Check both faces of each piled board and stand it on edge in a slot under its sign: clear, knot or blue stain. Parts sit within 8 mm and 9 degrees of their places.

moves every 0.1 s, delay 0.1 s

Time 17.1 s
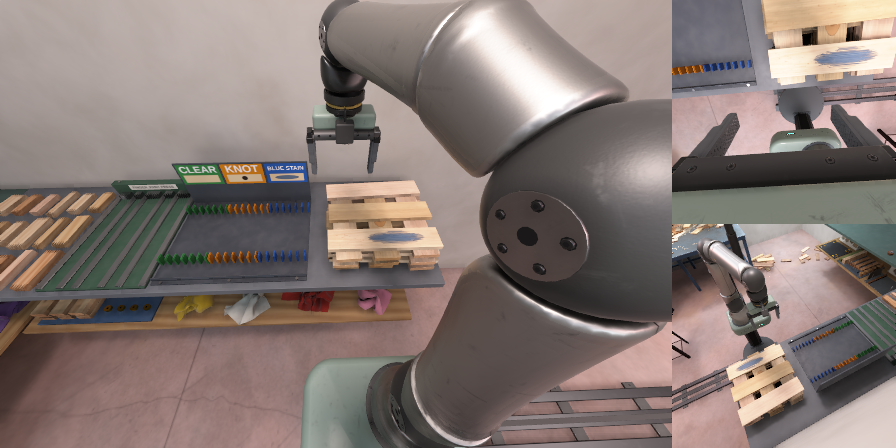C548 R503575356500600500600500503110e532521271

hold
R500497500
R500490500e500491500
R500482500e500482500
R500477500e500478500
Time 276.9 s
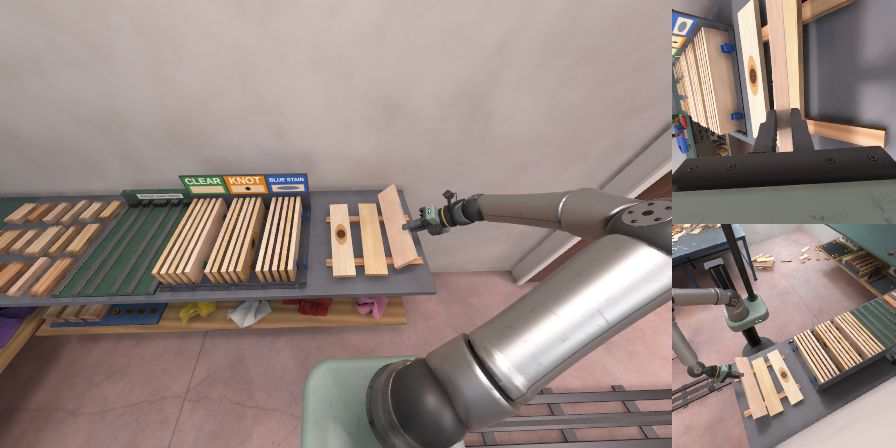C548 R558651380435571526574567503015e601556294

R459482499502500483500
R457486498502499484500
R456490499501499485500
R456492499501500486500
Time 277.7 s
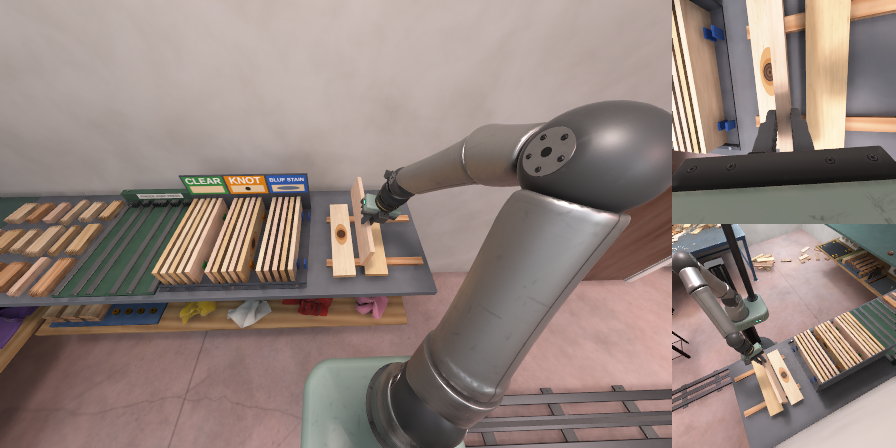C548 R523642379472592527596528505015e556530295

R472499499501500492500
R474499500501500492500
R475499499501500492500
R476499499501500492500
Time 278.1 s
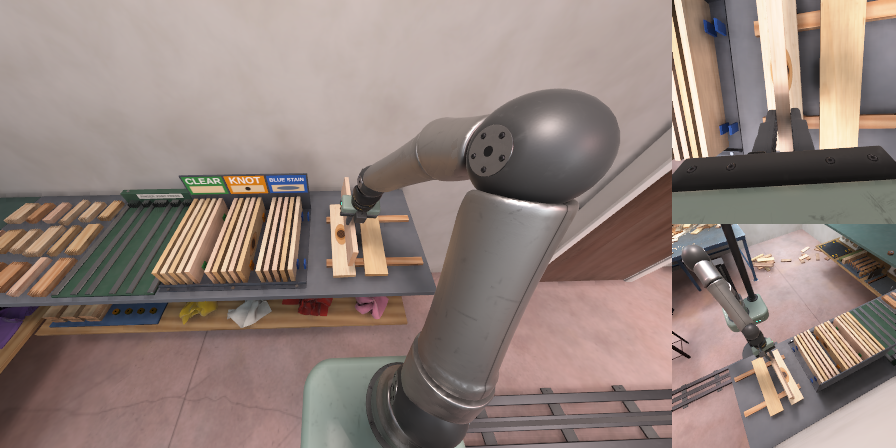C548 R511642379485595528599515505015e543528296

R477499500501500492500
R479500500501500492500
R485500499501499494500
R491499499501499496500
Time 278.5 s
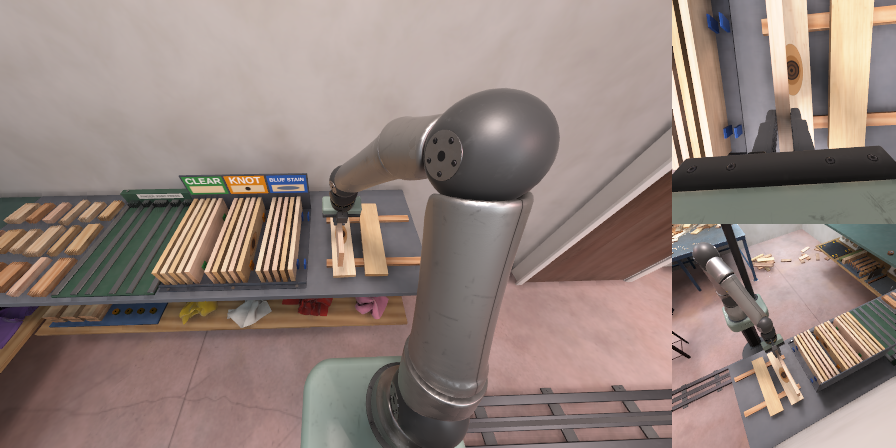C548 R501642379496596529600502505015e533528297

R496499500
R498500500500500499500
hold
hold
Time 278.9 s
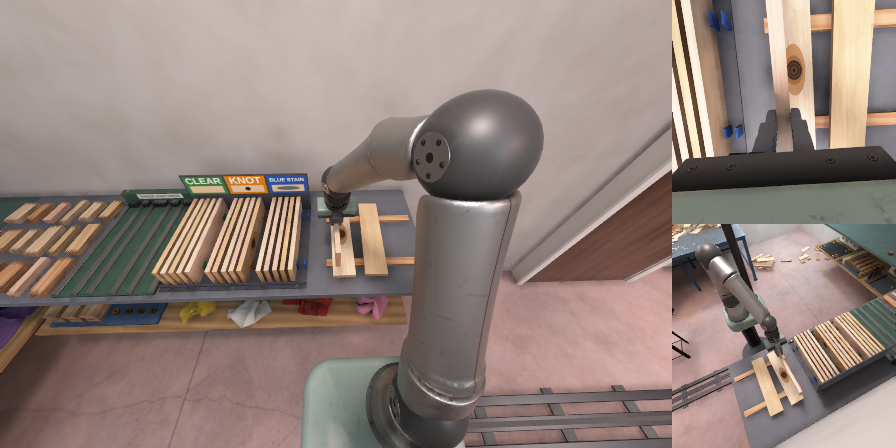C548 R500642379499596529600500505015e530529298

R494499501
R485500501500501501500
R472502497499501502500
R461503491498500504500
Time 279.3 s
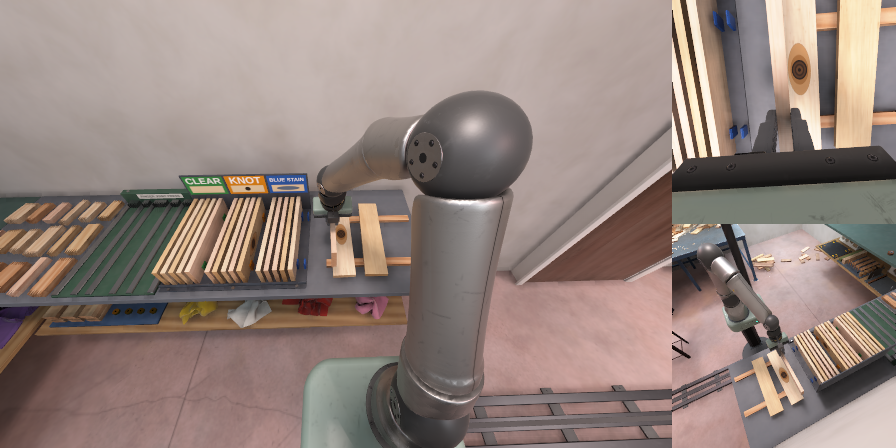C548 R495642379498596528600500504015e529529299

R454501487499500505500
R454500488499500505500
R459505498500501504500
R468514509501501503500
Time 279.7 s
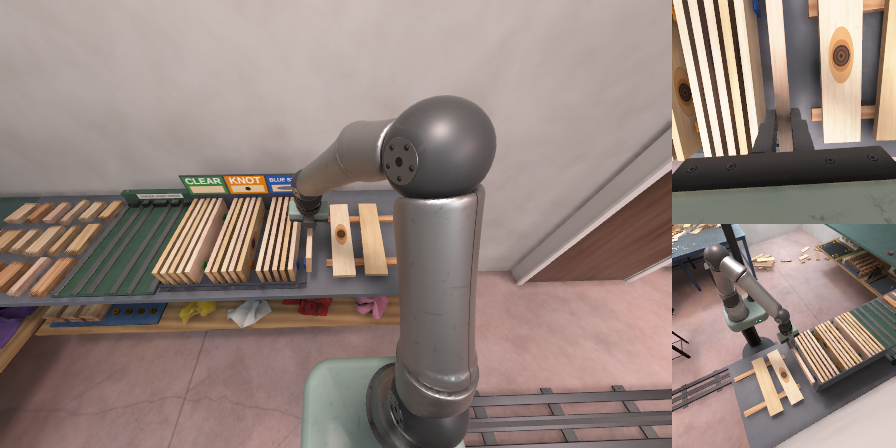C548 R476643374492596526600507504015e523531301

R482525511
R495532508501500501500e491515522
R500531504
R501527503
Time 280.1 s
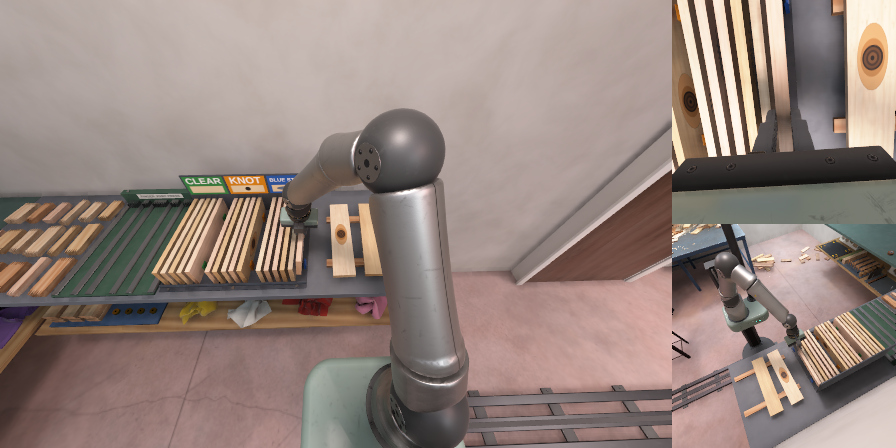C548 R469655378490596526600509503015e517537310

R500521502
R501517502
R500513501501500498500
R499511500501500497500
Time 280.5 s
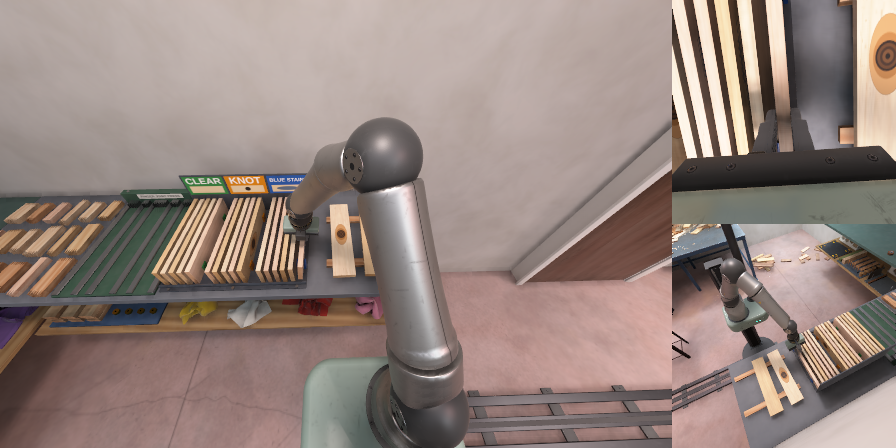C548 R469664379490596527600509503015e514541315

R499508500500500497500
R500505500500500498500
hold
R500502499
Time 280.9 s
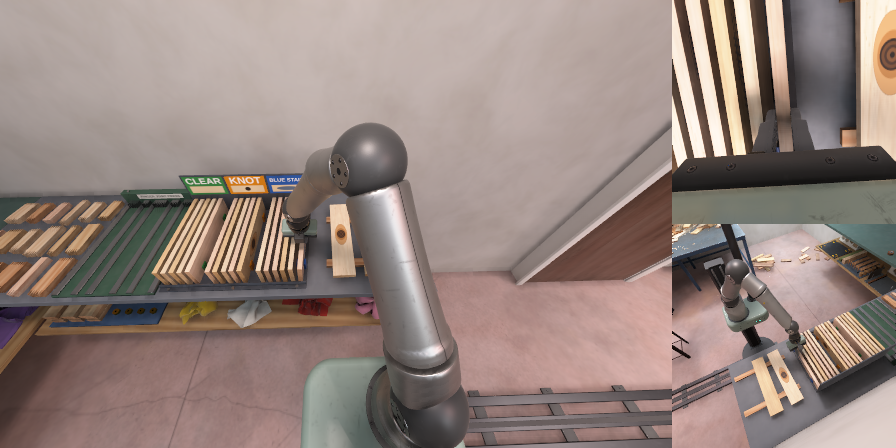C548 R469667380494596527600506503015e510544316

hold
hold
R501503499499500500510
R501503499499500500506
hold
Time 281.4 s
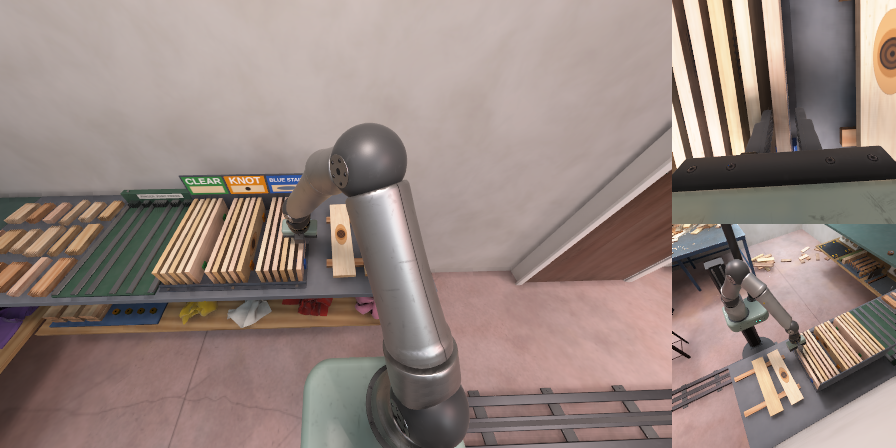C548 R469667379494596526600506502025e510544316

hold
R500498500
R500496500
R500488500
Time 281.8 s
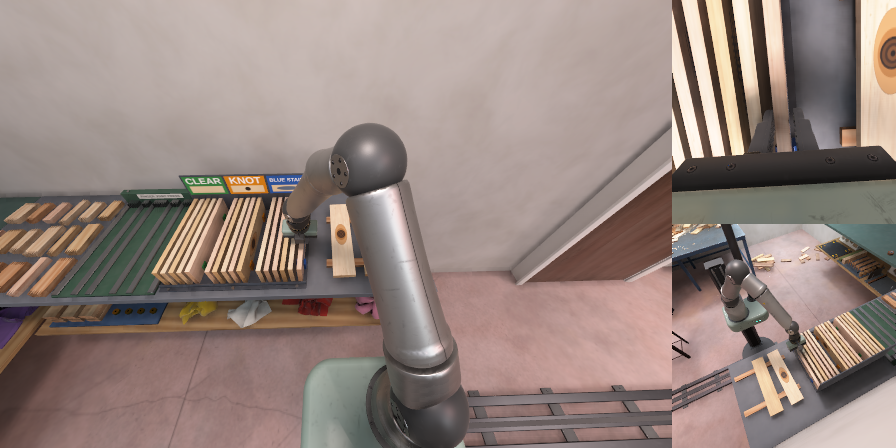C548 R469667379494596526600505502021e510544316

R500478500
R507472500498500501540
R519471500493500502540
R528475501490500504540
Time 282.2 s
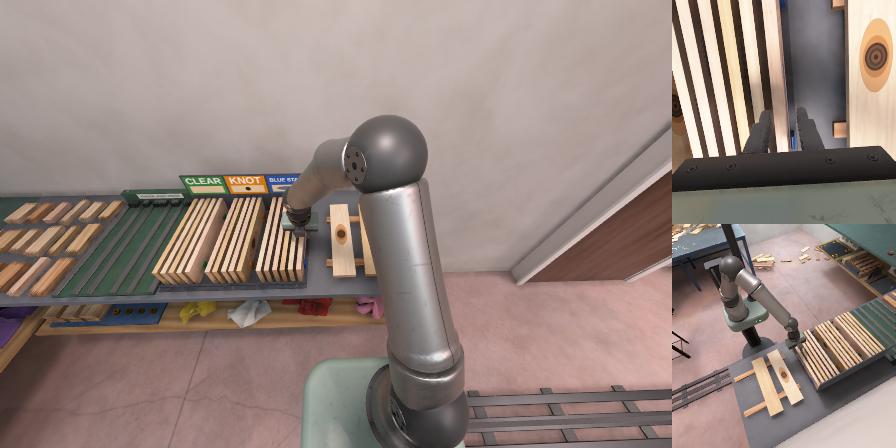C548 R471657379493597524600506502045e515540313

R531482501489500507536
R532488501490500509500
R534491501491500511500
R534493501492500512500
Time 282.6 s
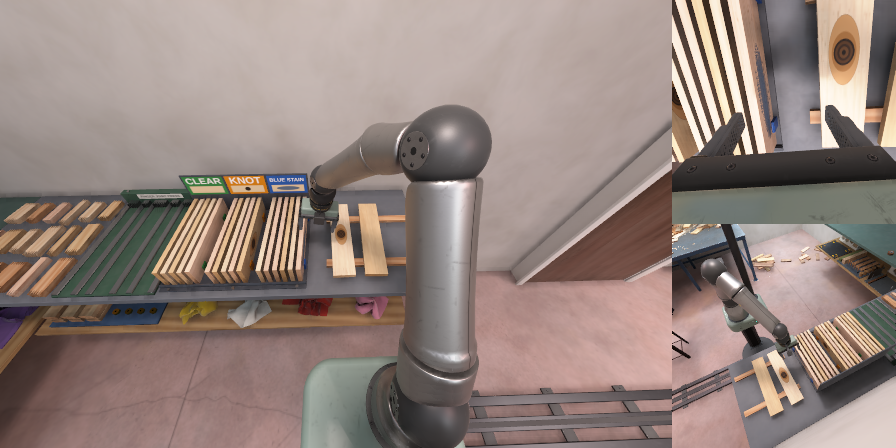C548 R483650379484598511599516501096e532537314

R534495502493500513500
R534498502493499515500
R536500502494499516500e553515505
R537501502496499517500
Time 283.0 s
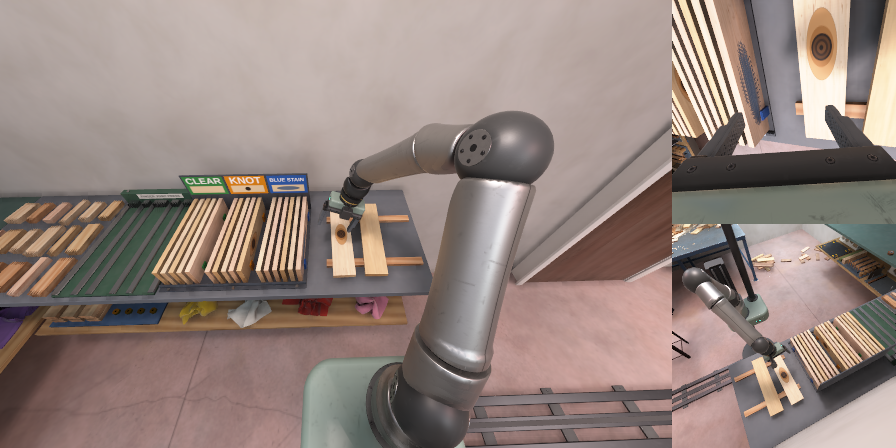C548 R500648380462593499593538498096e551540315

R536502503497499518500
R535503503498499518500
R534505502498499518500
R533506501499499518500
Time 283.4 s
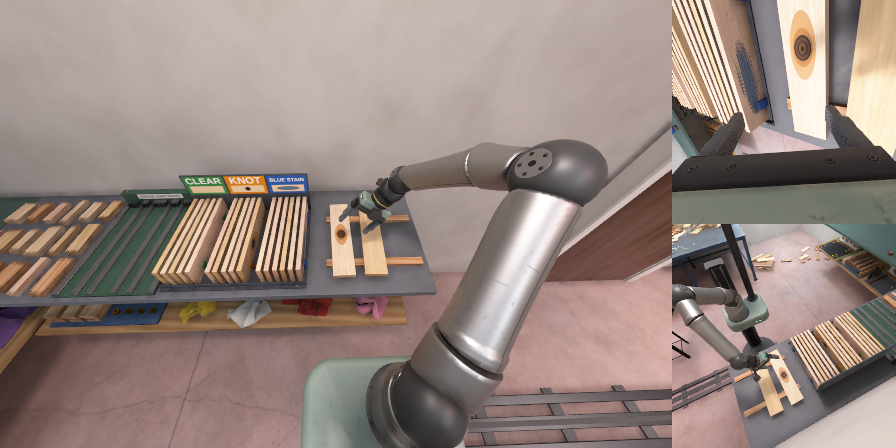C548 R516649381439579495579561498096e574549315

R533507502500500519500
R532508501500500519500
R531509501500500518500
R531510501501501518500
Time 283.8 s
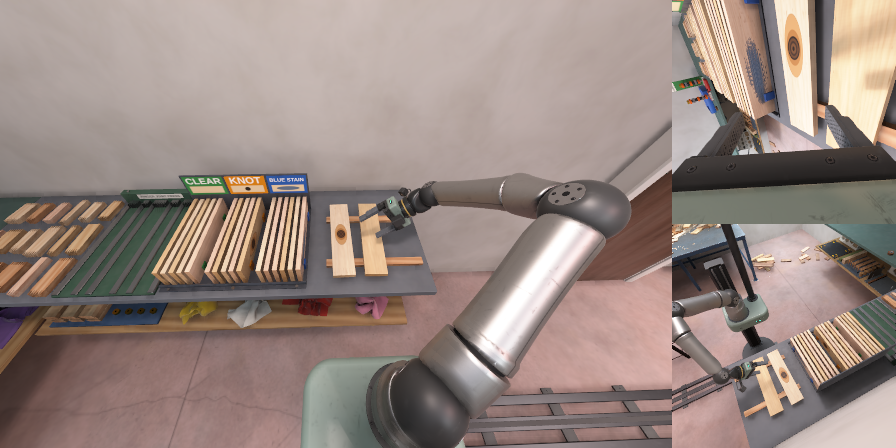C548 R530652382419559494559581498096e595564313

R531512500501501518500
R531513500501501518500
R529514500501502518500
R528514499501503516500
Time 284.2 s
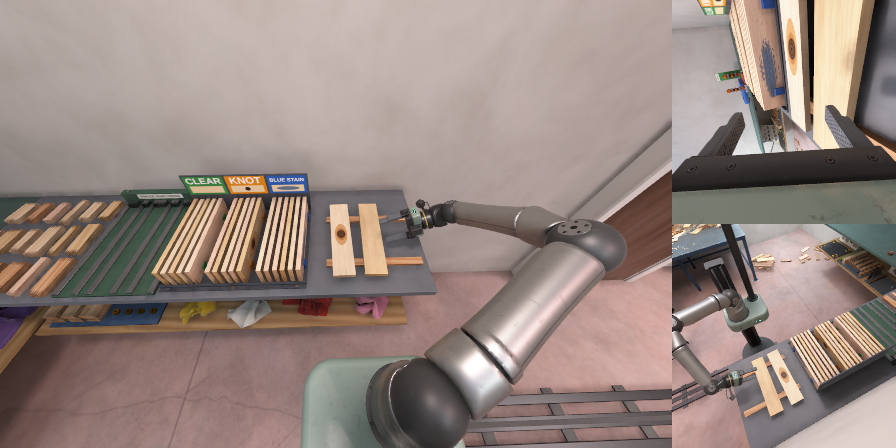C548 R544657382406534496535594499096e609583310

R524514498501502514500
R517511498501502511500
R511507499500501507500
R505503499
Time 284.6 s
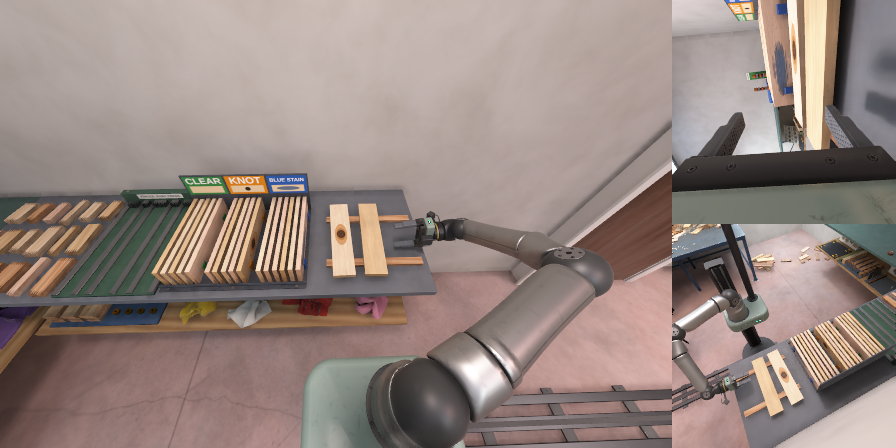C548 R553662381401516500516599500096e616600307

hold
R500500500500501500500
hold
R500500500500500500500
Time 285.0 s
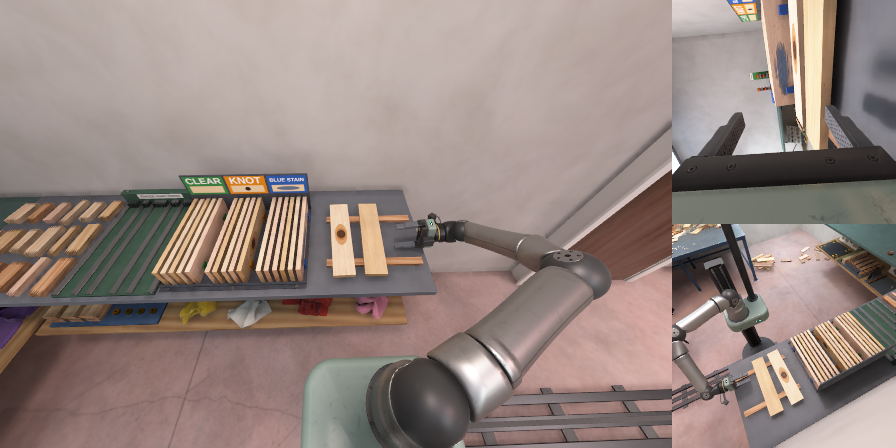C548 R554663381401514501514599500096e617602307

R499502500
R498506500
R493512501
R484519501
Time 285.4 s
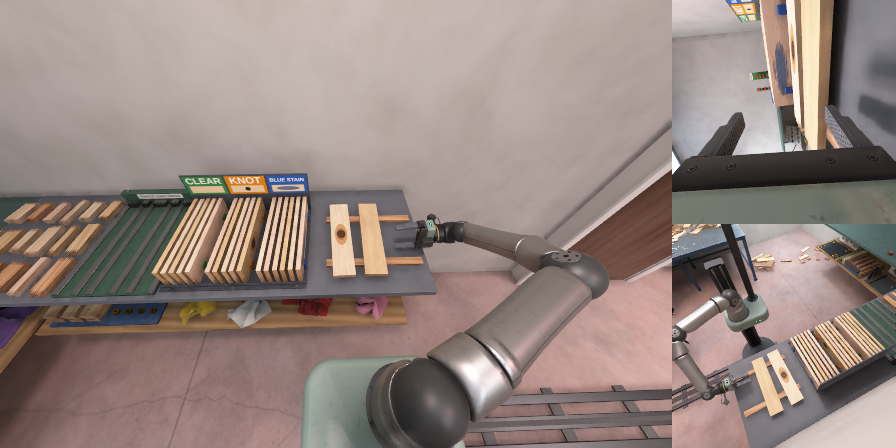C548 R553665381401514500514599500096e617603307

R478518500e498514506
R476510500
R478502500
R481500500
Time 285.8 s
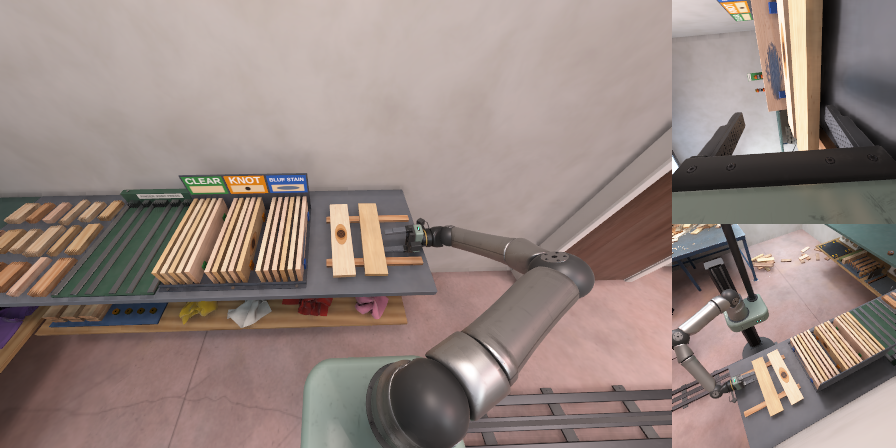C548 R544670381401514500514599500096e616608310

R487500500
R492500500
hold
hold
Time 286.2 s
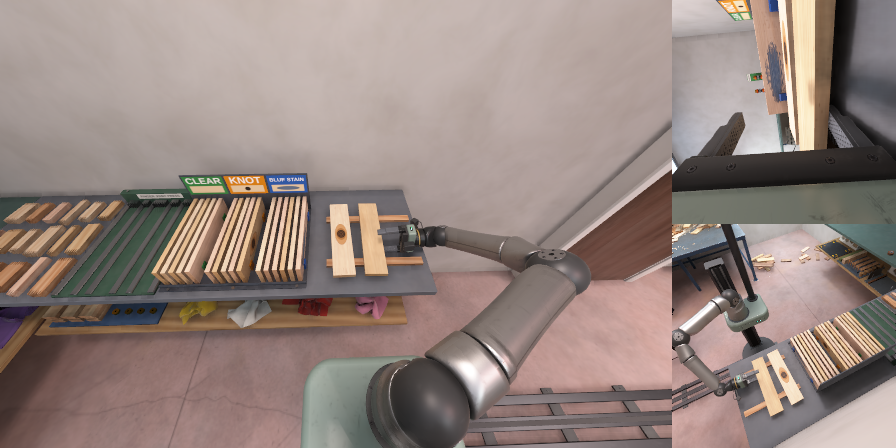C548 R539670381401514500514599500096e615607311

R500500500500500500460
hold
hold
hold
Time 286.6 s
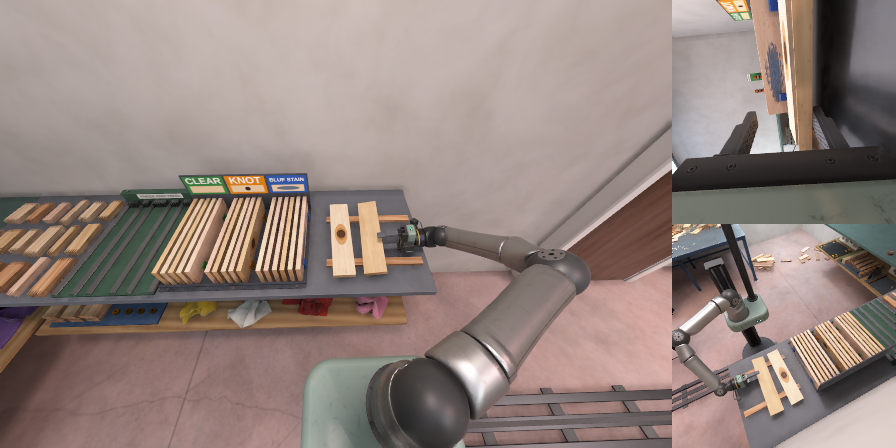C548 R539670381401514500514599500056e615607311

R500500500500501499489
R499502501501505495500
R500504501502510491489
R500504501503512489500
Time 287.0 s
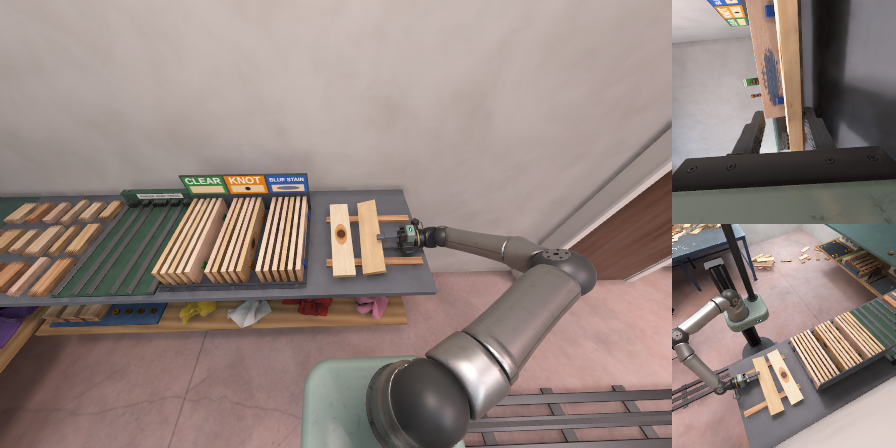C548 R538671381402520506520598500035e616605310

R501504502504513488489
R500504502504513488500
R501504501504511490500
R501503500503507494500
